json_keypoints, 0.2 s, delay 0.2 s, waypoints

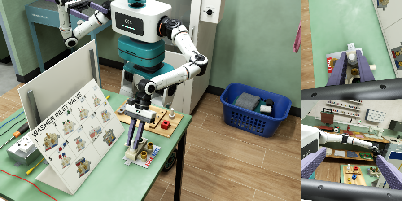R 306 -82 429, -2 99 -12, 100 3 3, 128. L 645 436 68, 50 7 -86, 14 -99 -1, 24. Base. Camera 1347 1070 992, -64 -49 -59, -61 79 0
{"right": {"points": [309.1, -201.0, 443.5, 232.2, -84.0, 426.8, 380.0, -79.7, 431.8]}, "left": {"points": [585.4, 427.2, 171.7, 648.2, 414.5, 67.9, 642.2, 457.8, 68.2]}, "base": [0.0, 0.0, 0.000]}

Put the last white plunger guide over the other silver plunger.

{"right": {"points": [309.5, -202.0, 443.2, 232.6, -85.1, 426.7, 380.4, -80.7, 431.6]}, "left": {"points": [585.5, 426.7, 211.7, 649.4, 408.6, 107.9, 641.0, 463.7, 108.2]}, "base": [-0.2, 0.0, 0.000]}
